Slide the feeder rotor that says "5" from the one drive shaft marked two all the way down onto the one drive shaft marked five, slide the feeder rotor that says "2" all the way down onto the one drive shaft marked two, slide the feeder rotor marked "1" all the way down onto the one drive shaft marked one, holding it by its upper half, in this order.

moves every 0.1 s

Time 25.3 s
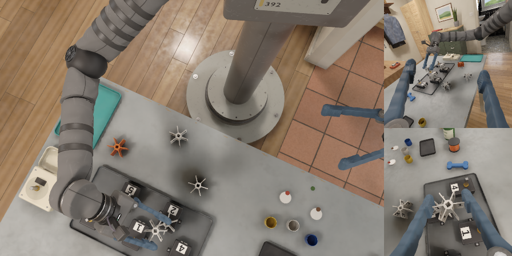C579 R478727223566565463451500413055e433698328 L573679278401509493497541591124e663729340

R450506477500502501500
R463507483
R474506489
R485505493
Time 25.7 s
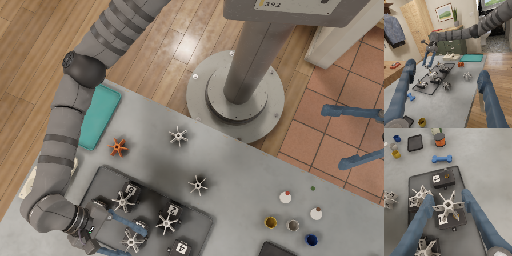C579 R463729216566565462450500413055e434692322 L573679278401509493497541591124e663729340

R492503496
R496502498
hold
hold
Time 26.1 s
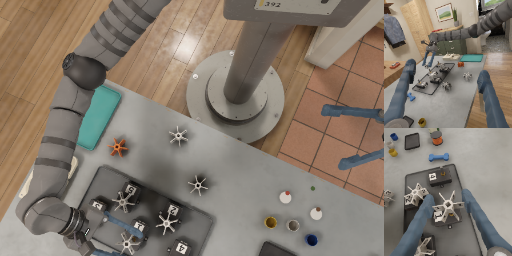C579 R460730214565566462450500414055e435691321 L573679278401509493497541591124e663729340

hold
R501502500
R502505499
R502507499
R501508500
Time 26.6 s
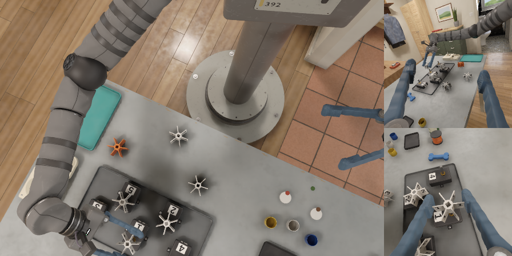C579 R460731214565566462450500414055e435692321 L573679278401509493497541591124e663729340

R500507500
R500507500
R500506500
hold
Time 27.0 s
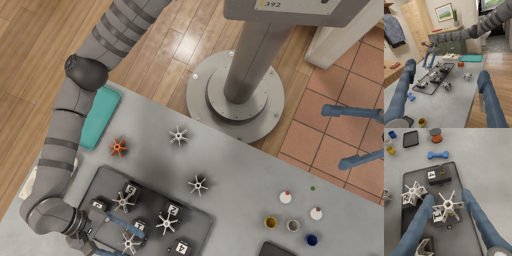C579 R460733214565566462450500414055e436693321 L573679278401509493497541591124e663729340

R500503500
R500504500
hold
R500503500
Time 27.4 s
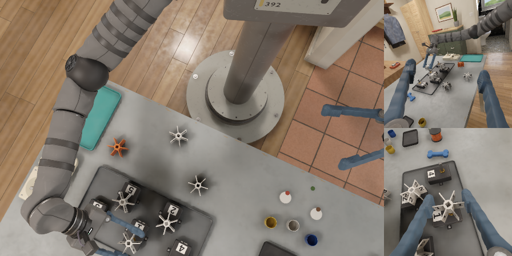C579 R460734214565566462450500414055e436693321 L573679278401509493497541591124e663729340

R500502500
hold
hold
hold
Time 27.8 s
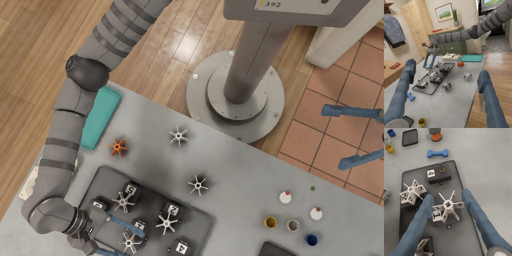C579 R460735214565566462449500414055e436693321 L573679278401509493497541591124e663729340

R500506500
R500513500
R500518500
R500518500
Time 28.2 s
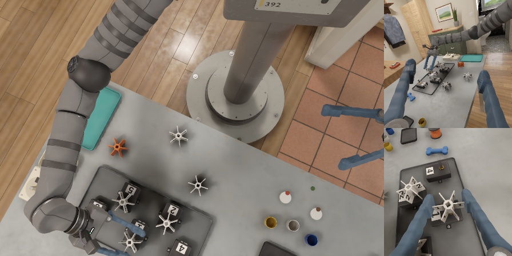C579 R460739214565565462450500414055e437694320 L573679278401509493497541591124e663729340

R500513500
R500509500500500500520
hold
hold
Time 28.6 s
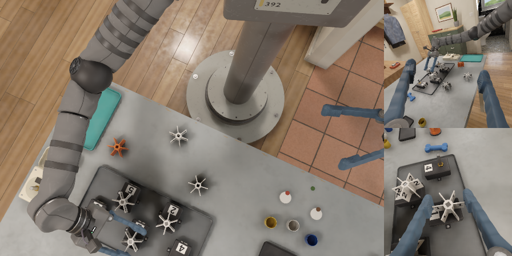C579 R460741214565565462450500414071e438695320 L573679278401509493497541591124e663729340

hold
hold
hold
R495487502
R490472505
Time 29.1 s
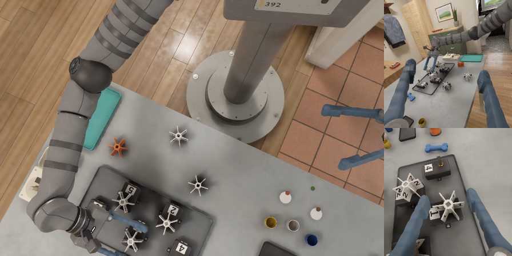C579 R460741214565565462450500414075e438695320 L573679278401509493497541591124e663729340

R481457510
R474450515e478482514
R468449519500500500500e477480515
R465452521
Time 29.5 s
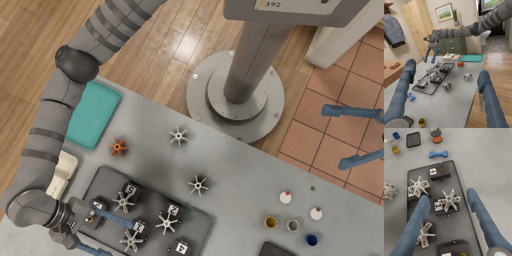C579 R451724219565566461449499414075e431689324 L573679278401509493497541591124e663729340

R469460519
R475469515
R484481510
R492490505
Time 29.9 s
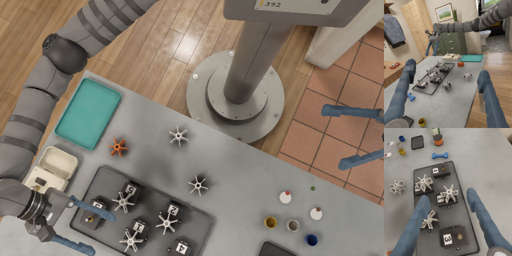C579 R443715224565566461449499414075e426684328 L573679278401509493497541591124e663729340

hold
hold
hold
hold
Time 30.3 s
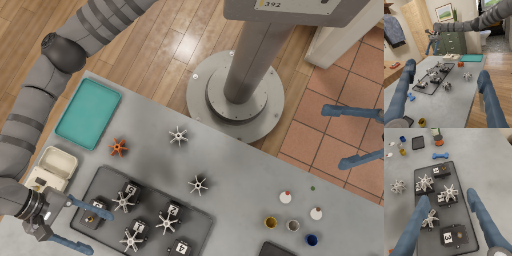C579 R443714224565565462449500414075e425683328 L573679278401509493497541591124e663729340

hold
hold
hold
hold
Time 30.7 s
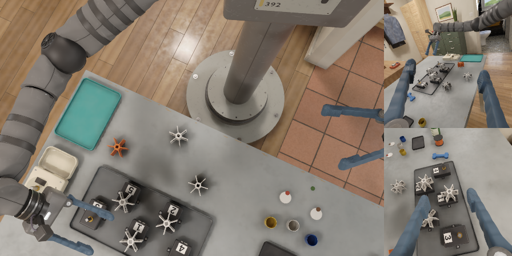C579 R443714224565565462449500414075e425683328 L573679278401509493497541591124e663729340

done
